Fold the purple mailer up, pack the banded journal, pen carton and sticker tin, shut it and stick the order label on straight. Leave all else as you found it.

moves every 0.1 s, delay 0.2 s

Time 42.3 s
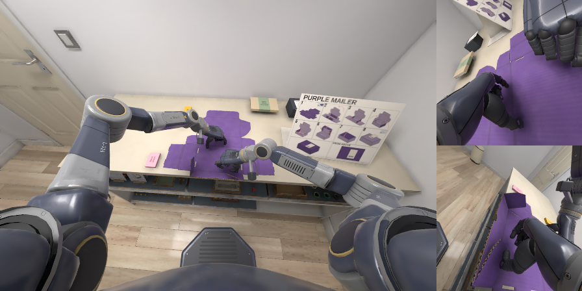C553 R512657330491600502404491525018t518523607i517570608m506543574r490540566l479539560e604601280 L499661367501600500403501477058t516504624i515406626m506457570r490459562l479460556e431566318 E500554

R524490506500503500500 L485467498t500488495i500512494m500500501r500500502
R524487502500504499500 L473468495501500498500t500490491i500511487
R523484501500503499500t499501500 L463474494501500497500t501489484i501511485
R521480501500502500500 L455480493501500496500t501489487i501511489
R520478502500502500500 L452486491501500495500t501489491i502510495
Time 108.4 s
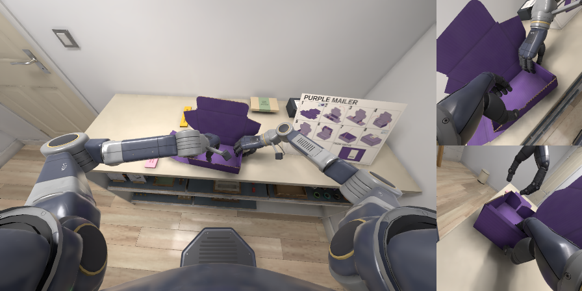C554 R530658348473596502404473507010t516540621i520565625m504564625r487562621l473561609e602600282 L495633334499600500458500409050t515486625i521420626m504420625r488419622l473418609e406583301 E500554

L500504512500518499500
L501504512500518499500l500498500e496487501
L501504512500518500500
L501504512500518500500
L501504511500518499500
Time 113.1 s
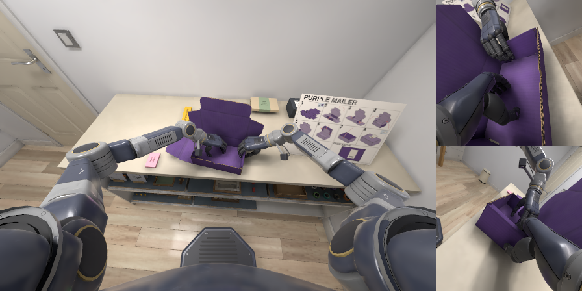C554 R535658347474596502404474507006t517544621i520566626m504564626r488562621l472561609e605599281 L497661354502600500404502473054t520480622i522411625m505411624r488415621l473413609e413592303 E500554

Li499504500
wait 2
L491532498
L491537498e506513496
R500501501500500500500 L500501501500500500500t495511503
hold
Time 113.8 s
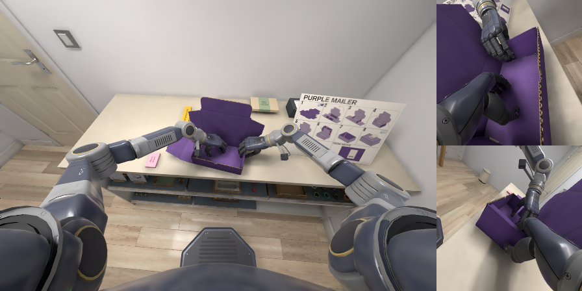C553 R535658347474597502404474507006t517544621i520566626m504564626r488562621l472561609e605599281 L497661354503600501404503473053t520479621i522411625m505411624r488415621l473413609e412593302 E500554

Ri500481494
Rm500493497
Rt501517491 L499503497
R502500499 L499502498t499503500i500502500m500502500
L499493498t499504500
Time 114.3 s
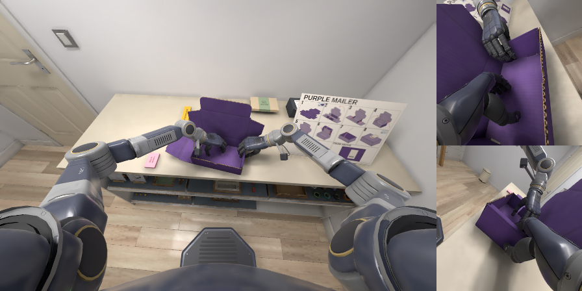C554 R535658347474597501404474507005t517544621i520565626m504563625r488561620l472560609e605599280 L497661354502600500404502473059t516488624i521414625m504414625r488415621l473413609e412592301 E500554

L499480498t499498500i500503500m500503500r500503500l500504500
L499467498t499495500i500510500m500510500r500510500l500510500
L499462496i500505500m500505500r500505500l500505500e491479504
L501462493500498500500t500496500i500505500m500505500r500505500l500505500
L504465490500496500500t500496500i500503500m500504500r500503500l500503500
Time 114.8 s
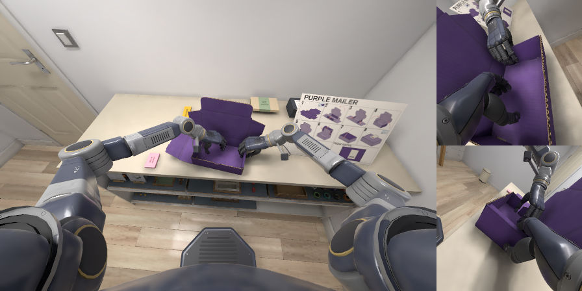C554 R535658346474597501404474507004t517544620i520564626m504562625r488561620l472560609e605599279 L497653353502600501404503473054t515487624i521418625m504418626r488418622l473417609e409588301 E500554

L510475485500491500500l500503500
L515486479499487500500m500501500
L519493475499484501500t501489498i500507499m500503499
L521496473499482501500t500498500i500502500m500501500
L522496472499481500500i500499500m499500500
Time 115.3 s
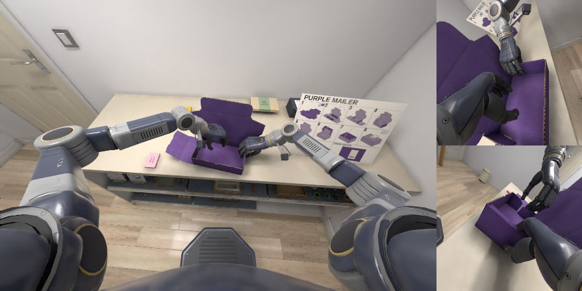C554 R535658346474597501404474507004t517544620i520564626m504562625r488561620l472560609e605599279 L501638346502600501408503461042t515482624i521425625m504426626r488425622l472423609e406577303 E500554

L521496472500481500500t500504501e517506509
L521496473500481501500i500498500m500499500e523509511
L520497475500482501500e527511511
L513498484500488500500t500501500
L504499493
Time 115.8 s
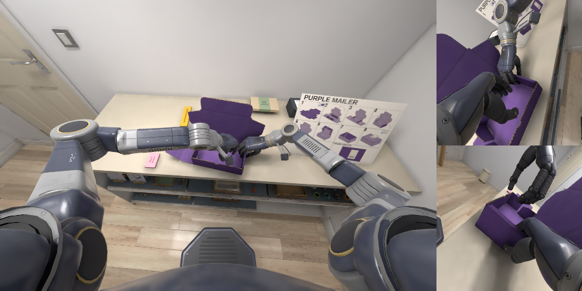C554 R535658346474597501404474507004t517544620i520564626m504562625r488561620l472560609e605599279 L512635332500600501427501432039t515480624i521426625m504426625r488425622l472423609e414577308 E500554

hold
hold
hold
hold
Rt501516492i500484494m500495498r500499500l501499500 L506503497500498500500
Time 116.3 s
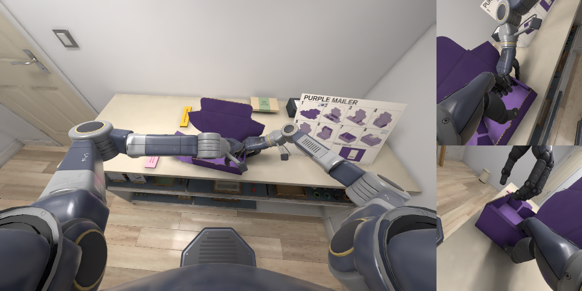C554 R535658346474597501404474507004t517544620i520564626m504562625r488561620l472560609e605599279 L516635328500600501435501424040t515481624i521426625m504426625r488425622l472423609e419580310 E500554

Rt500513494i500485495m500496498 L512507494500496500500
Rt500512495i500486496l501500500 L515508493499495500500
Rt500511496i500487496m500497499 L514507494499495500500
Ri500488496 L508504496
Rt500510496l499500500 L502501498
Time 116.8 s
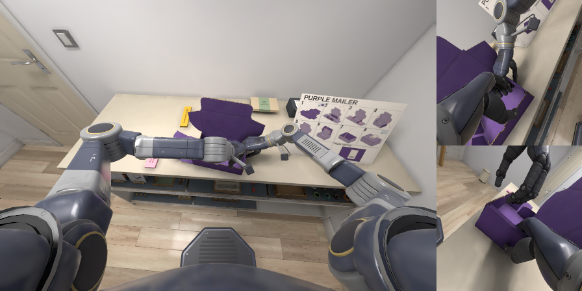C554 R535658346474597501404474507005t517543620i520564626m504562625r488561620l473560609e605599279 L520637326500600500438500421040t515481624i521426625m504426625r488425622l472423609e424583311 E500554

hold
Rm500497499
Rt500509496i500488496 L500500499t500503500i500498500m500498500r500498500l500498500
L501503498
R499500499500500500500 L501507498500499500500i500498500m500498500l500498500
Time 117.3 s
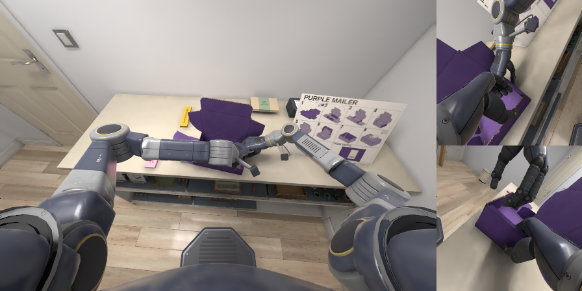C554 R535658346474597501404474507005t517543621i521564626m504563625r488561621l472561609e605599279 L522639325500600499440500420040t515481624i521426625m504426625r488425622l472423609e427584311 E500554

R499500499500500498500 L501508498t500501500e503502500
R499500499500500496500 L501509498
R499499499500500495500 L500509499
R499499499500500494500t500511496i499487496m500496499 L498511499
R499499499500500494500 L498515498
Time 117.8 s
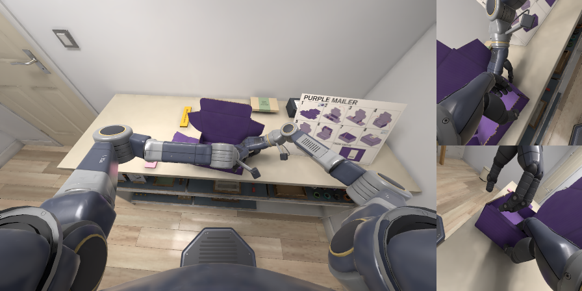C554 R535658346477597501403477507005t517543621i521564626m504562625r488561621l472561609e605598280 L523642325500600500441500419044t515483624i521424625m504423625r488423622l472421609e428585311 E500554

R499499499500499495500 L498518498i501497501
R499499500499499495500 L497521497i501496502
R499499500499500495500 L497524496i501494503
R499499500500500497500 L497524496497500504500i501493503
Li501491503
